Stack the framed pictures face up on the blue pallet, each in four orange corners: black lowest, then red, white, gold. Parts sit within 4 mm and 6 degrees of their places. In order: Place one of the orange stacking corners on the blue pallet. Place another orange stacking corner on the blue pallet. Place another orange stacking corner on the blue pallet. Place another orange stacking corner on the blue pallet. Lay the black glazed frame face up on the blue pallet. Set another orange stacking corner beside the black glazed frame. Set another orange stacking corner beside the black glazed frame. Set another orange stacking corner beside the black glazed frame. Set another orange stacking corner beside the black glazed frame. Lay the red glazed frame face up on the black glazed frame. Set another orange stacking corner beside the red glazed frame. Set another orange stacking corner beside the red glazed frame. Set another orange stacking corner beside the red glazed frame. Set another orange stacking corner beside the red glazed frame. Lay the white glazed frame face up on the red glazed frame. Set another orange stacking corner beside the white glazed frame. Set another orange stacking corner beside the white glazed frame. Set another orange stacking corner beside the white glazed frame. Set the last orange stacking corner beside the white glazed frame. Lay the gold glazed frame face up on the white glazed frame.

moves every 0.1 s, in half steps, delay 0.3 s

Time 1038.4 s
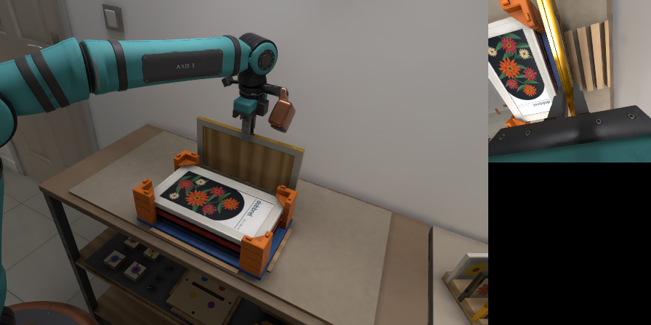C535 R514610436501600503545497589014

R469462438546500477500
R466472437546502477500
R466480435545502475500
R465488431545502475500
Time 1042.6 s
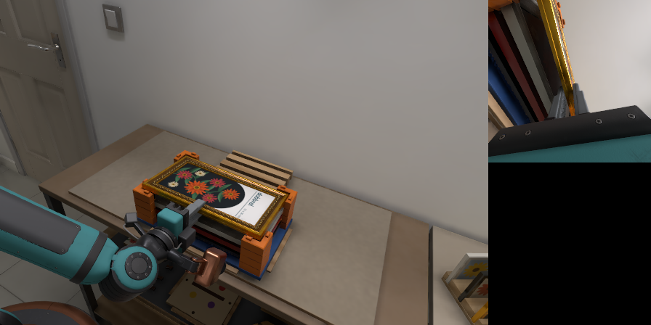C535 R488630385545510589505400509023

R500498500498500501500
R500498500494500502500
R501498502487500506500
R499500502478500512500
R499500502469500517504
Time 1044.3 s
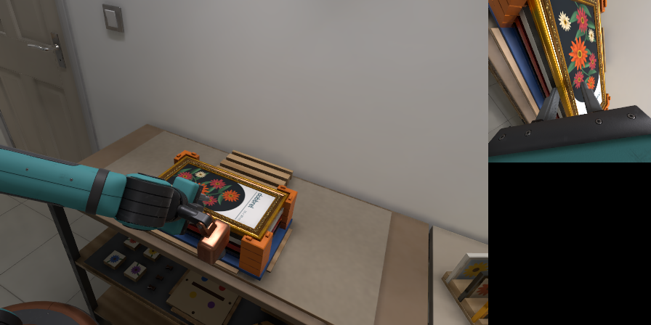C535 R487632384532570563532429563041

R492402486484500509500
R495392491
R496392495
R498408499498500501540
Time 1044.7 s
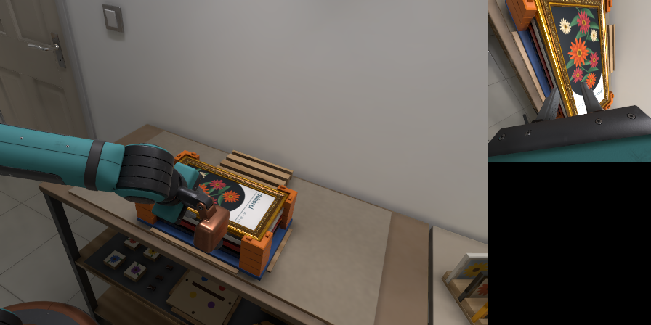C535 R486622381527580553537440571041

R498432501500500500540
R498458501500500500540
R498478499500498500537
hold
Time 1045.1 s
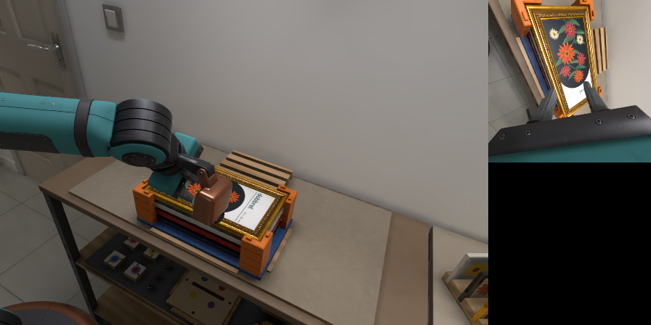C535 R485606380527581551537442573073

hold
hold
hold
hold
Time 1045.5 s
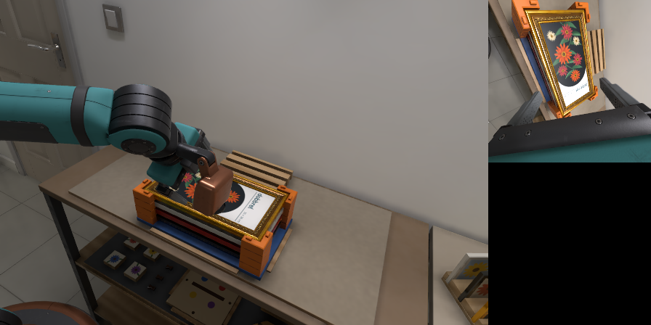C535 R485604380526582552537442573110

hold
hold
hold
hold
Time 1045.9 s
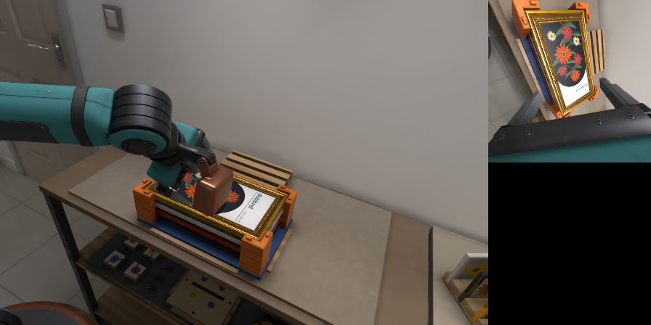C535 R485604380526582552537442573110

hold
hold
hold
hold
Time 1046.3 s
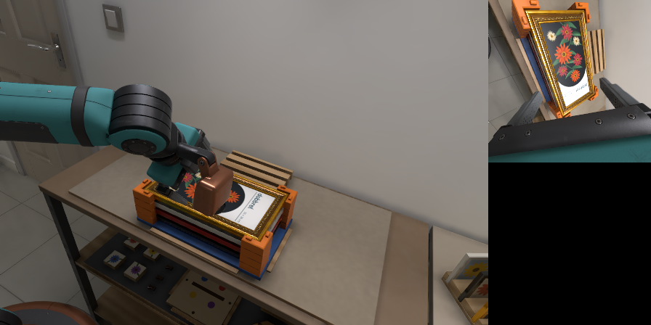C535 R485604380526582552537442573110

done
